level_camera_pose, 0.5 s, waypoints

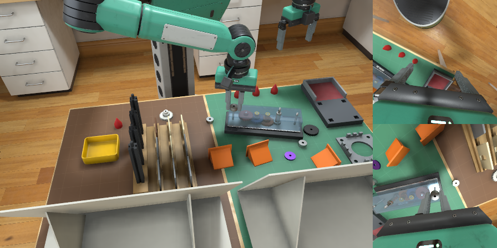R 115 594 710, 0 100 0, -97 0 22, 23. L 339 520 945, 0 100 0, 90 0 43, 110. Camera 673, -3 68 73, 100 5 0
R529649427500600500403500522023 L585630486500600500590500543110

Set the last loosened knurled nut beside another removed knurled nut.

R529649428500600500432500426000
